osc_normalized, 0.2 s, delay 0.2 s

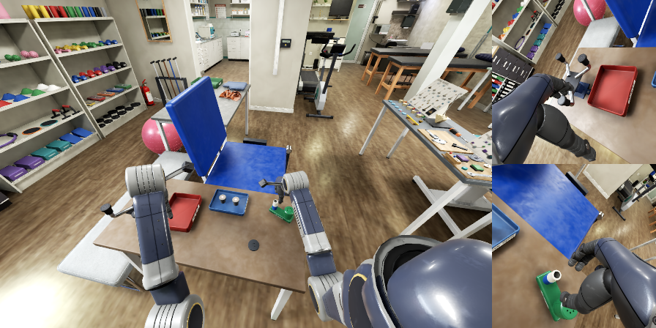R 539 -346 938, 0 0 -100, 92 -38 0, 44, tips 15 17 124, 24 76 125, 6 76 125, -10 41 63, -22 39 57. L 548 101 1078, 0 0 -100, -94 -34 0, 96, tips 15 12 123, 21 -106 124, 4 -106 125, -13 -107 122, -28 -104 102. Base. Camera 114 -31 1557, 71 -26 -65, -35 -94 0

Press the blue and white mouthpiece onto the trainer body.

[-0.253, 0.027, 0.065, 0.000, 0.000, 0.000, 0.08, 0.000, 0.000, 0.000, 0.000, 0.000, 0.000, 0.000, 0.000, 0.000, 0.000, 0.000, 0.000, 0.000, 0.000, 0.000, -0.003, 0.000, 0.001, 0.000, 0.000, 0.000, -1.00, 0.000, 0.000, 0.000, 0.000, 0.000, 0.000, 0.000, 0.000, 0.000, 0.000, 0.000, 0.000, 0.000, 0.000, 0.000, 0.000, 0.000, 0.000]
